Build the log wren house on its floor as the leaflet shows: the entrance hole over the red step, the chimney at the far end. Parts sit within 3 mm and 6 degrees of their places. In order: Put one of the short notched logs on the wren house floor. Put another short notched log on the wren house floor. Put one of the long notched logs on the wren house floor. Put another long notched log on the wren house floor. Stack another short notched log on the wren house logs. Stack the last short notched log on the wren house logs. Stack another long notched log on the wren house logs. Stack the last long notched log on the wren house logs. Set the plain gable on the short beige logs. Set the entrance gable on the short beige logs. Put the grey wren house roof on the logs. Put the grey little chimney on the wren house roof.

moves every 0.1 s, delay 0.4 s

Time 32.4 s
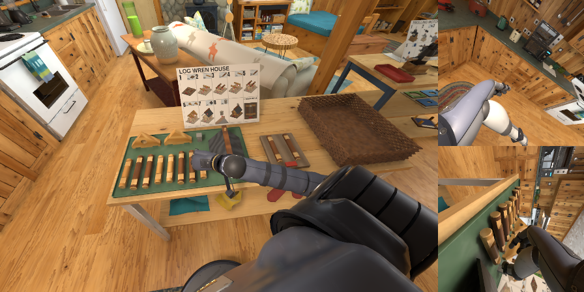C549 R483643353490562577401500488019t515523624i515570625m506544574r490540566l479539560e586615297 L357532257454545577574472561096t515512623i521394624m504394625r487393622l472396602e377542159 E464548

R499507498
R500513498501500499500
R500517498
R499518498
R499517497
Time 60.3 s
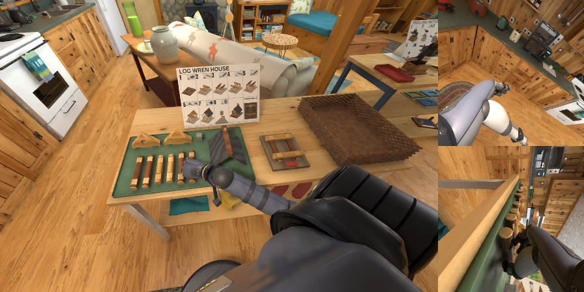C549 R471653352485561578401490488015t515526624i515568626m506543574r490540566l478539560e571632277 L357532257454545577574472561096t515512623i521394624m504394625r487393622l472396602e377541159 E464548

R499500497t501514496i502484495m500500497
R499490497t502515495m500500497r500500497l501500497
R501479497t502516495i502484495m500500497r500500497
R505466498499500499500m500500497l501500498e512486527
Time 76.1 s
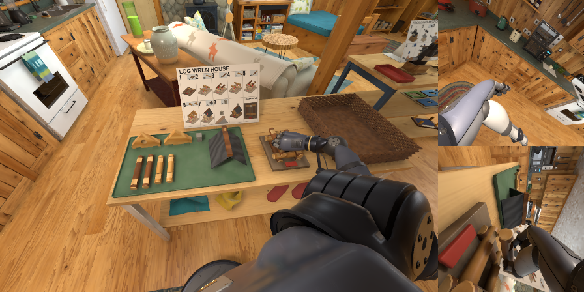C549 R567641375484561578401490488011t515528624i515563625m507545562r490542556l478542551e604611259 L357533256454545577574472561096t515512623i521394624m504394625r487393622l472396602e377542159 E464548

R499507497e497503520
R498506497e497502520
R499505498e497503520
R499504498
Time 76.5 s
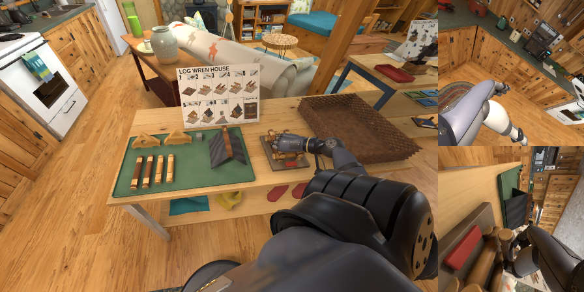C549 R567644375485561578401492488011t515528624i515563625m507545562r490542556l478542551e603611259 L357533256454545577574472561096t515512623i521394624m504394625r487393622l472396602e377542159 E464548

hold
hold
Rt501508498i501492498
Rt501500500i500499500
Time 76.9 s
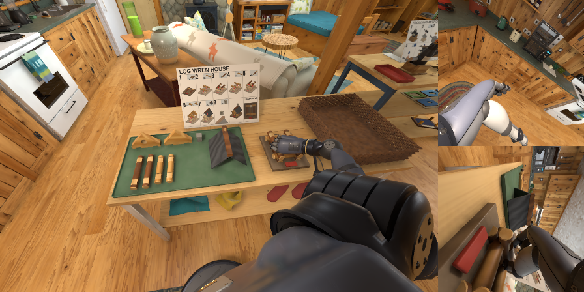C549 R567647375485561578401492488011t515528624i515563625m507545562r490542556l478542551e603611259 L357533256454545577574472561096t515512623i521394624m504394625r487393622l472396602e377542159 E464548

Rt500498500i500501500
Rt500498500i500503500
Rt500497500i500504500
R499499498t500496500i500505500m500500502r500499502l500499501
R497490497t500498500m500499507r500497503l501497503
R493478496m500498508r500499506l501498505
R483468494t500501500m500499507r500499504
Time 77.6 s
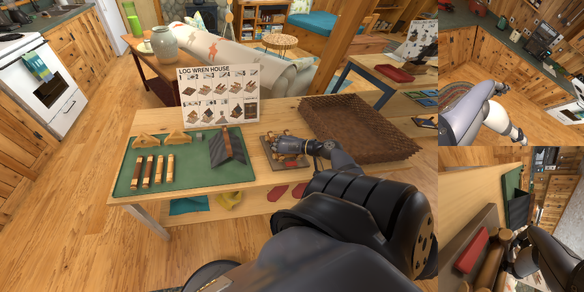C549 R567647375485561578401492488015t515525624i515566626m507545562r490542556l478542551e603612259 L357532256454545577574472561096t515512623i521394624m504394625r487393622l472396602e377542159 E464548

R471464491m500500502r500500503l500500502
R460468489m499500502r500500502l500500502e507490521
R454474488m499500502r500500502e506491524
R450480486r500500502e503494527
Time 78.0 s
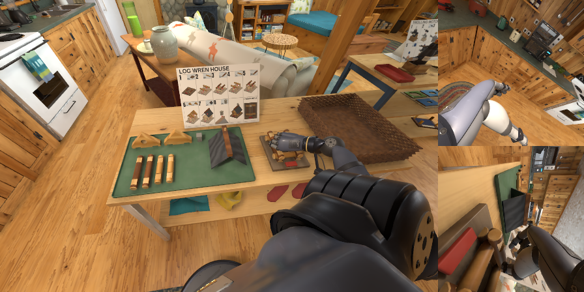C549 R565640374485561578401492488019t515522624i515570626m507543570r490540561l479539555e604610259 L357532256454545577574472561096t515512623i521394624m504394625r487393622l472396602e377542159 E464548

R448485485m500501502r500500502l501500502e500498530
R446489485501499501500r500500502
R445492485l500500502
R444494485l500500501
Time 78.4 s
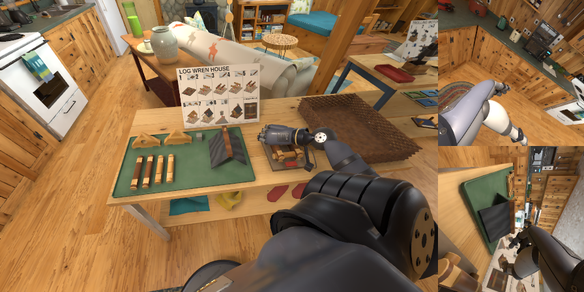C549 R548627371486561578401492488018t515523624i515571626m506543573r490540563l478539557e608605261 L357533256454545577574472561096t515512623i521394624m504394625r487393622l472396602e377542159 E464548

R445497485
R445500485e469525531
R444501485
R443503484500499501500
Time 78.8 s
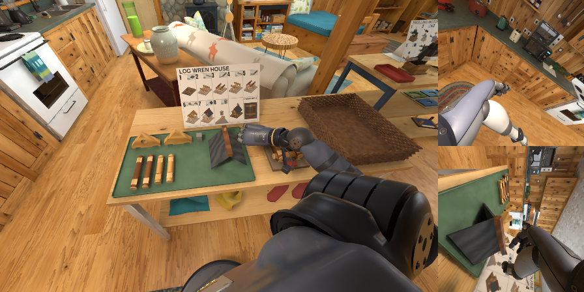C549 R525622366485560579401491488019t515523624i515571626m506544574r490540566l479539559e607606268 L357532256454545577574472561096t515512623i521394624m504394625r487393622l472396602e377542159 E464548

R444506484
R444508484e455522515
R445509484
R445512484
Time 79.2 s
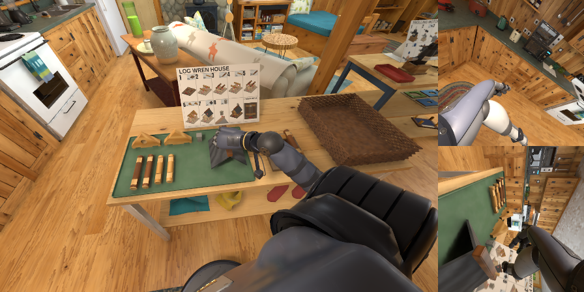C549 R502622361485560579401491488019t515523624i515571626m506544574r490540566l479539560e592619278 L357532256454545577574472561096t515512623i521394624m504394625r487393622l472396602e377542159 E464548

R446514485
R447518485
R450522486500500501500e464507497
R456527487e473504496
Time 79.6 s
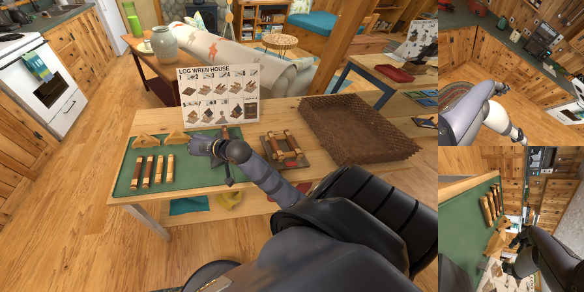C549 R479625356484560579401490488019t515523624i515571626m506544574r490540566l479539560e570631281 L357533256454545577574472561096t515512623i521394624m504394625r487393622l472396602e377542159 E464548

R463530489e489499507
R477529492e502497513
R490524496
R497515497
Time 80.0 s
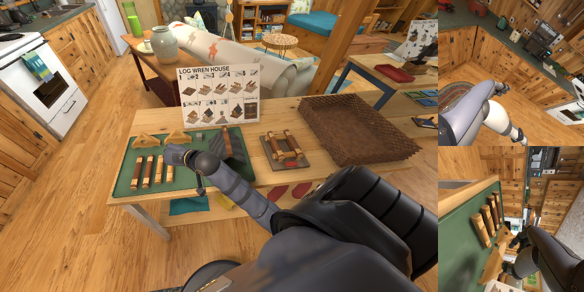C549 R457632351484560578401489488019t515523624i515571626m506544574r490540566l479539560e550637278 L357533256454545577574472561096t515512623i521394624m504394625r487393622l472396602e377542159 E464548

hold
hold
hold
R500508499
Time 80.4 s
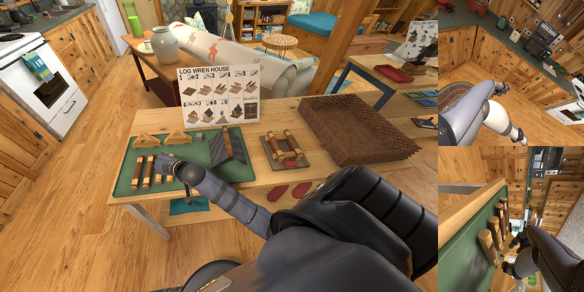C549 R449643349484560579401490488019t515523624i515571626m506544574r490540566l479539560e545638276 L357533257454545577574472561096t515512623i521394624m504394625r487393622l472396602e377541160 E464548

R500514499
R500517498e513496515
R499516497e516495520
R499515497e514495519
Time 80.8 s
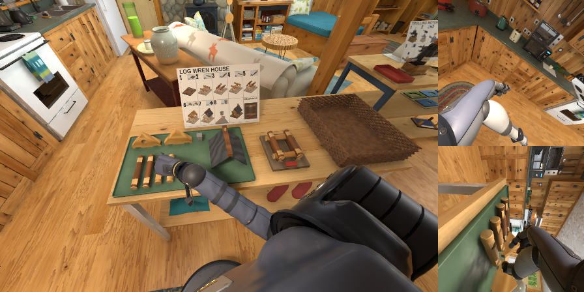C549 R449644349484560579401489488019t515523624i515571626m506544574r490540566l479539560e545638276 L357533257454545577574472561096t515512623i521394624m504394625r487393622l472396602e377541160 E464548

R499513497
R499509497
R499506497
hold
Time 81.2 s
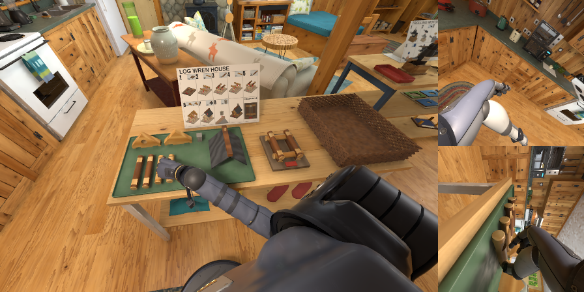C549 R449650349484560579401489488019t515523624i515571626m506544574r490540566l479539560e547638276 L357533257454545577574472561096t515512623i521394624m504394625r487393622l472396602e377541159 E464548

hold
hold
hold
hold
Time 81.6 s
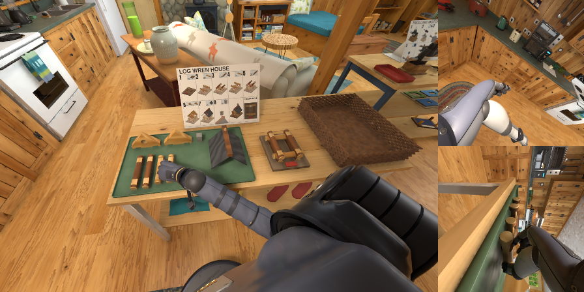C549 R449653349484560578401489488019t515523624i515571626m506544574r490540566l479539560e548638276 L357533257454545577574472561096t515512623i521394624m504394625r487393622l472396602e377542159 E464548

R499502497
R498502497
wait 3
Rt500505500i500494500
hold
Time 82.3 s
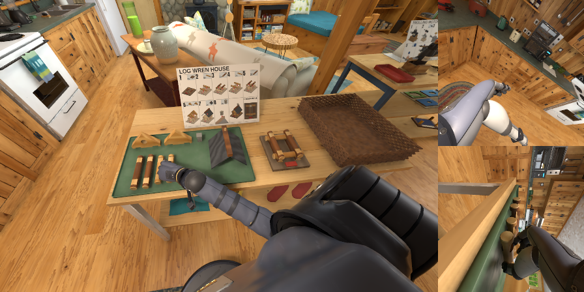C549 R448654349484560578401489488019t515523624i515571626m506544574r490540566l479539560e548638275 L357533257454545577574472561096t515512623i521394624m504394625r487393622l472396602e377542159 E464548

Rt500505500i500493500
Rt500504500i500495500
Rt501505499i501493498
Rt501511497i502488496m500500497r500500498l500500498
Rt502516495i503484494r500500497l501500497
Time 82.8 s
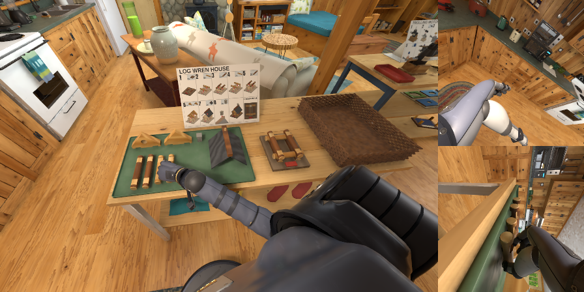C549 R448654349484560579401489488014t515527624i515567626m506544574r490540566l479539560e547638275 L357533257454545577574472561096t515512623i521394624m504394625r487393622l472396602e377542159 E464548

R499499497i502485495m500500497r500500497
R501490498501500500500t501517495i502484495m500500497r500500497l501501497
R505478499501502500500m500500497r500500497
R515468503500506500500m500500497r500500497l500500498
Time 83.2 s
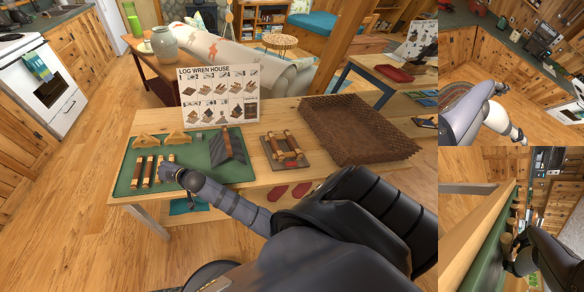C549 R448654349484560579401489488012t515527625i515564626m506544573r490540565l479539559e547638275 L357533257454545577574472561096t515512623i521394624m504394625r487393622l472396602e377542159 E464548

R525463506500509500500m500500497r500500497l500500498
R533464509500513499500
R539468511500515499500m500500497r500501498l500501498
R543473512500517500500e509498504
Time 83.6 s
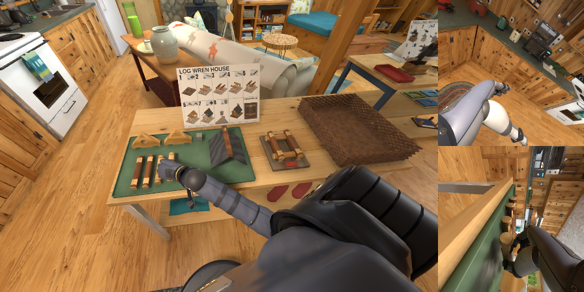C549 R450649349485559579401489489011t515528624i515564625m506544569r490540561l479540555e548637276 L357533257454545577574472561096t515512623i521394624m504394625r487393622l472396602e377542159 E464548

R545478514501518499500m500500497r499501498l500501498e508499503
R546481515500518499500e508498505
R547483515500519499500e508498508
R548486515500519499500m500501499r500502499l500501499e508498509
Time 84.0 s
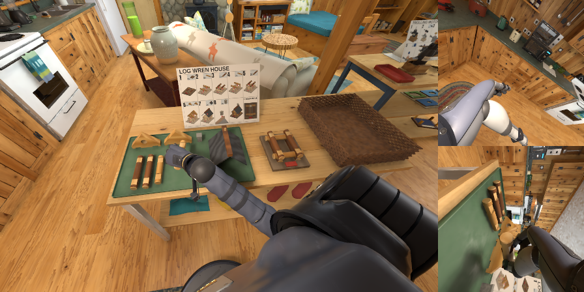C549 R464633354499560580401489507011t515528624i515564625m506544566r491540558l479540553e549637275 L357533257454545577574472561096t515512623i521394624m504394625r487393622l472396602e377542159 E464548

R549489516500519499500
R549490516500519500500
R549492517501520499500
R549493517501520499500
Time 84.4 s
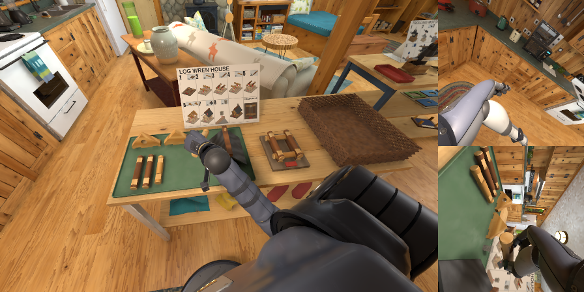C549 R485624361520560578406489533011t515528624i515564625m506544563r490541557l478541551e550638273 L357533257454545577574472561096t515512623i521394624m504394625r487393622l472396602e377542159 E464548

R550495517500520499500
R550497517500519499500
R550499518500519499500
R551501518500520500500
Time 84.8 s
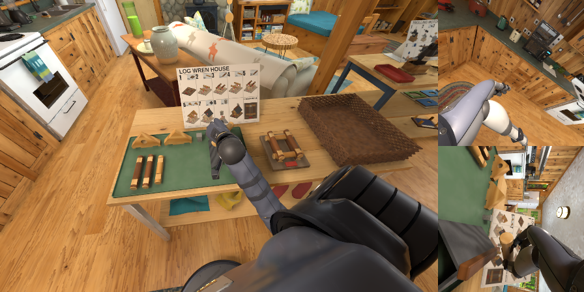C549 R508619369541560569419489558011t515528624i515564625m506545562r490543556l478542550e551638273 L357533257454545577574472561096t515512623i521394624m504394625r487393622l472396602e377542159 E464548

R550503518500520500500
R550506517501519499500
R550510517501519499500
R549515518500518499500
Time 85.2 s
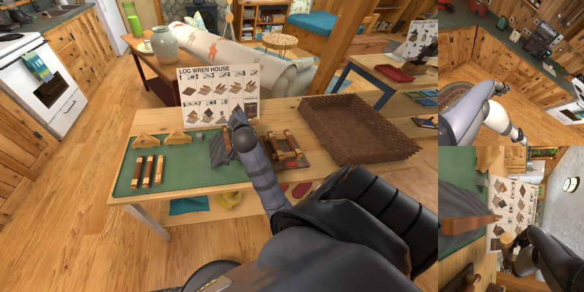C549 R531618376559560554439489578011t515528624i515564625m506545562r490543556l478542550e553637276 L357533257454545577575472561096t515512623i521394624m504394625r487393622l472396602e377542159 E464548

R546520517500517499500
R540528514500515499500
R531533511500512500500
R518531506500507500500
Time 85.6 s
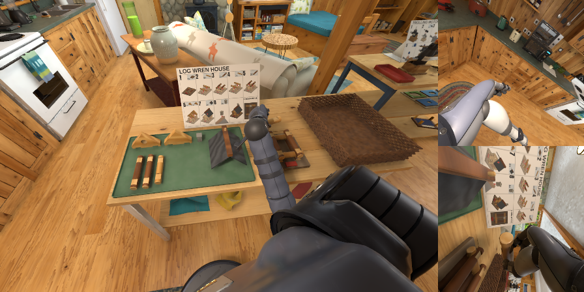C549 R554620384572560535464489593011t515528624i515564625m506545562r490543556l478542550e553636280 L357533256454545577575472561096t515512623i521394624m504394625r487393622l472396602e377542159 E464548

R507525501501503499500
R500515499
hold
hold
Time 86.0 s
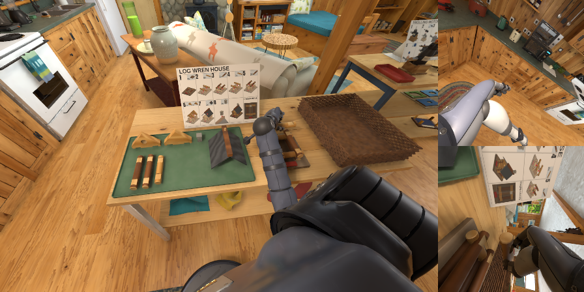C549 R572631390578561517486490598011t515528624i515564625m506545562r490543556l478542550e554635283 L357533256454545577575472561096t515512623i521394624m504394625r487393622l472396602e377542159 E464548

R499500498
hold
hold
R499499499
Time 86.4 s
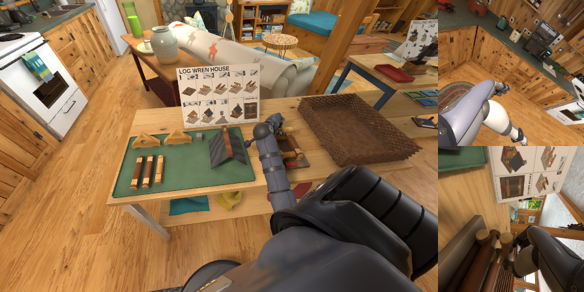C549 R574638391579560515489489599011t515528624i515564625m506545562r490543556l478542550e553636281 L357533256454545577574472561096t515512623i521394624m504394625r487393622l472396602e377542159 E464548

hold
R499499499
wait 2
R499504499499500500500
R500508499497500500500
R500509499
R499508499
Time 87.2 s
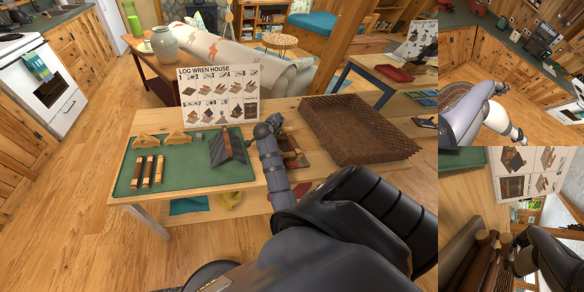C549 R574638391579560516489489599011t515528624i515564625m506545562r490543556l478542550e553636281 L357533256454545577574472561096t515512623i521394624m504394625r487393622l472396602e377542159 E464548

R499507498
R499505498
R499505498
R499504498
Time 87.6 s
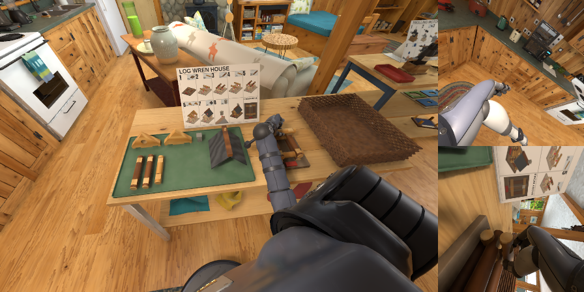C549 R575641391578560514489492599011t515528624i515564625m506545562r490543556l478542550e553636281 L357533256454545577574472561096t515512623i521394624m504394625r487393622l472396602e377542159 E464548

hold
hold
Rt501513497i501488497
Rt500504499i500496499
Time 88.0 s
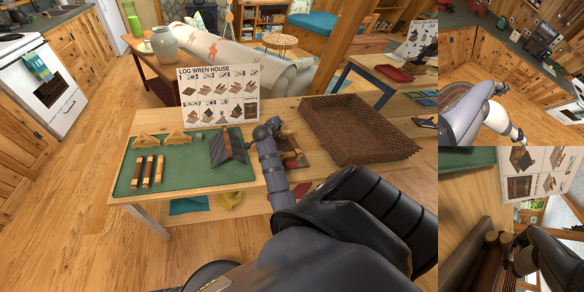C549 R575643391578560514489492599011t515528624i515564625m506545562r490543556l478542550e553636281 L357533256454545577574472561096t515512623i521394624m504394625r487393622l472396602e377542159 E464548

Rt500499500i500501500
Rt500498500i500502500
Rt500497500i500503500
R499498498t500496500i500503500
R497489497i500503500m500500501
R493479496500498499500t500499500m500499505r500497503l500499501
R481470492500494499500m500499506r500498506l501498505
R470466488501490500500i500501500m500500506r500499505l501497505
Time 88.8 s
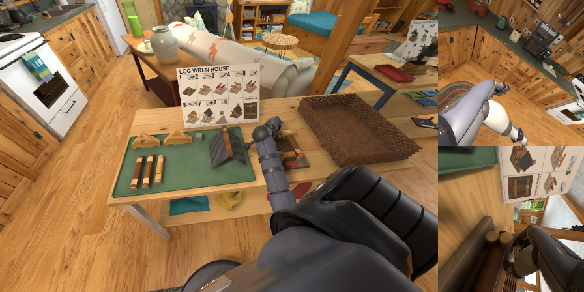C549 R575643391578560514489492599015t515526624i515567626m506545562r490543556l478542550e553636281 L357533256454545577574472561096t515512623i521394624m504394625r487393622l472396602e377542159 E464548

R460470484501487500500m500501504r500500503l501499506
R454476482500485500500m500501504r500500502
R451482481500484500500m500500502r500500502l500500503
R450487480500484500500m500500502r500500502e501499504
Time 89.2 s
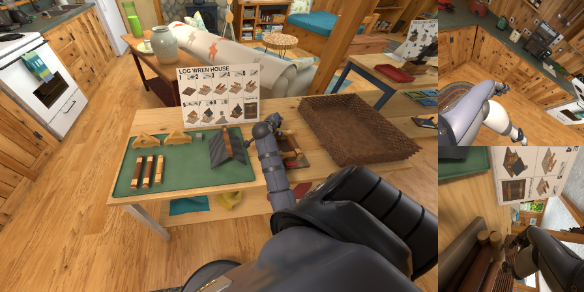C549 R571635390578560517485492599019t515523624i515570626m506544567r490540559l478541552e553636281 L357533256454545577574472561096t515512623i521394624m504394625r487393622l472396602e377542159 E464548

R449490480500483499500m500500502r500500502
R449492481500483499500r500500502l500500501
R448495481500483500500m500499501r500500502e503498507
R448497480500483500500m500499501e506497508
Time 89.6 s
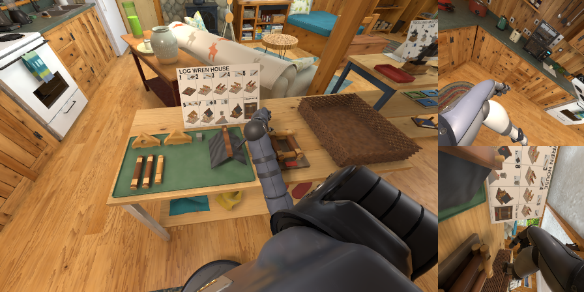C549 R552624384572560534464491593019t515524624i515571626m507545571r490540563l479539558e551637279 L357533256454545577574472561096t515512623i521394624m504394625r487393622l472396602e377542159 E464548

R448499480500483500500e509496512
R448500480500482500500e507497512
R449501481500482500500e502498511
R449503481500483500500e498498509
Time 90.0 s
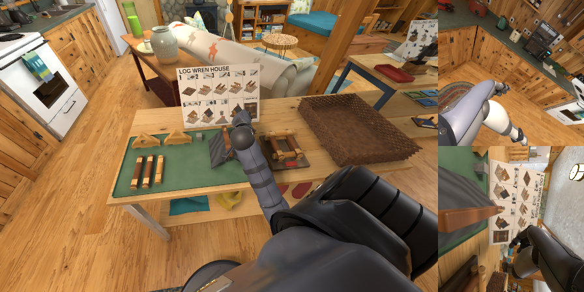C549 R530620377562560551442490581019t515524624i515571626m507544573r490540565l478539559e550637276 L357533257454545577574472561096t515512623i521394624m504394625r487393622l472396602e377542159 E464548

R448504480501483500500e498498510
R448505480501482500500
R449507481500482500500
R449509481500483500500
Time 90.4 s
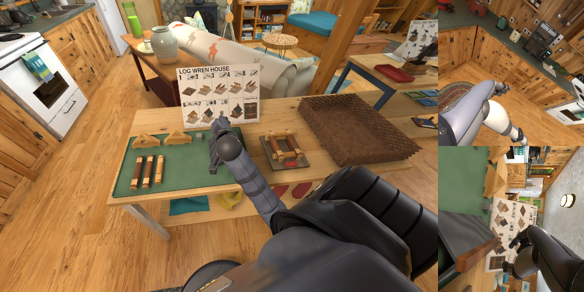C549 R508620370547560565424490564019t515524624i515571626m507543574r490540566l478539560e550637276 L357533257454545577574472561096t515512623i521394624m504394625r487393622l472396602e377542159 E464548

R449510481500483500500
R449511481500482500500e503494522
R451513482500483500500e504494523
R452516482500483500500e504493526
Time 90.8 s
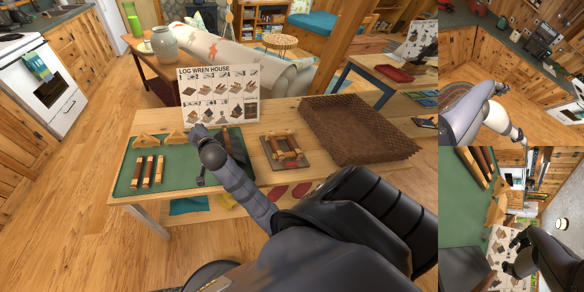C549 R486621363529559575410490542019t515524624i515571626m507543574r490540566l478539560e546637277 L357533257454545577574472561096t515512623i521394624m504394625r487393622l472396602e377542159 E464548

R452519482500483501500e503493525
R454522484500484501500
R458526485500485500500
R465530487500487500500
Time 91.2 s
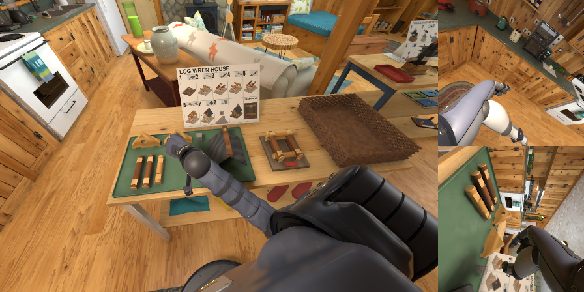C549 R463626356509559580402490519019t515524624i515571626m507543574r490540566l478539560e543637281 L357533257454545577574472561096t515512623i521394624m504394625r487393622l472396602e377542159 E464548

R478528491500492500500
R489523495500496501500
R496514496
R499506497500499500500
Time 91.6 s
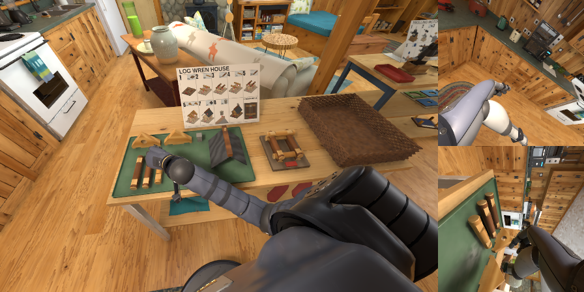C549 R443634349491559580401490496019t515524624i515571626m507543574r490540566l478539560e539635285 L357533257454545577574472561096t515512623i521394624m504394625r487393622l472396602e377542159 E464548

hold
hold
hold
hold
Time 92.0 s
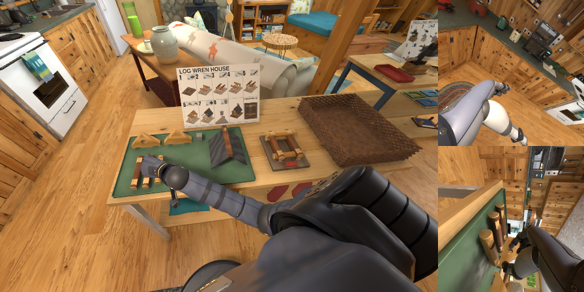C549 R437643347484559579401489488019t515524624i515571626m507543574r490540566l478539560e538636284 L357532257454545577574472561096t515512623i521394624m504394625r487393622l472396602e377542159 E464548

R499502498
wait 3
R500508497
R500515497
R500518497
